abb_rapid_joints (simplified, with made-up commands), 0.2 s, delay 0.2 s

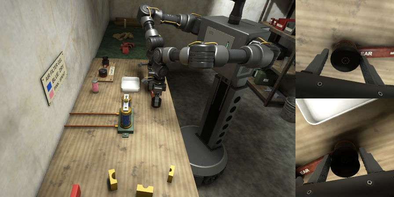R joints 102 20 -119 114 -63 1 32, 459 -156 43, -1 0 -100, -51 -86 0, 64. L joints 96 -1 -111 87 -69 8 -32, 505 9 43, 0 0 -100, -50 -86 0, 70. Torso joints 739. Base. Camera 988 775 707, -39 -71 -59, -90 44 7
T_ROB_R: MoveAbsJ [102.1,19.7,-119.4,113.6,-62.5,1.0,31.5], v10, fine, tool0;
T_ROB_R: g_MoveTo 64.0;
T_ROB_L: MoveAbsJ [96.4,-1.0,-110.8,87.0,-69.4,7.6,-32.1], v10, fine, tool0;
T_ROB_L: g_MoveTo 69.7;
Set_torso [739.1];
Set_base [0.0,0.0,0.0];

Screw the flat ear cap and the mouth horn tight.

T_ROB_R: MoveAbsJ [103.9,18.3,-123.5,114.0,-58.3,0.6,-24.4], v100, fine, tool0;
T_ROB_L: MoveAbsJ [95.4,-0.9,-110.2,86.8,-69.9,6.3,24.3], v20, fine, tool0;
Set_torso [744.4];
Set_base [0.1,0.0,0.0];
